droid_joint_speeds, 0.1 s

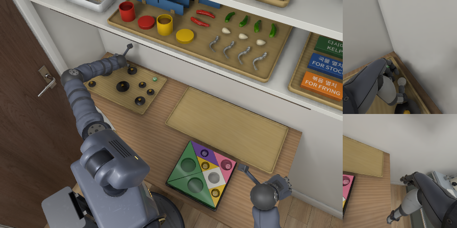R joints 85 65 -62 124 -110 90 -126, 492 -260 1077, 0 0 -100, 100 0 0, 96, tips 15 -12 123, 21 106 124, 4 106 125, -13 107 122, -28 104 102. L joints 82 89 -111 73 48 -50 128, 412 789 844, 41 13 -90, 30 -96 0, 19, tips 17 -23 107, 17 -71 108, 6 -43 74, -10 -40 66, -21 -39 60. Torso joints 665. Base. Camera 91 -295 2043, 26 44 -86, 84 -55 -3

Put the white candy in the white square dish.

[0.00, 0.00, 0.00, 0.00, 0.00, 0.00, 0.00, 0.00, 0.000, 0.000, 0.000, 0.000, 0.000, 0.000, 0.000, 0.000, 0.000, 0.000, 0.000, 0.000, 0.000, 0.000, 0.000, -0.11, -0.14, -0.06, -0.17, 0.04, 0.13, 0.09, 0.80, 0.000, 0.000, 0.000, 0.000, 0.000, 0.000, 0.000, 0.000, 0.000, 0.000, 0.000, 0.000, 0.000, 0.000, 0.000, 0.000, 0.000, 0.000, 0.00]
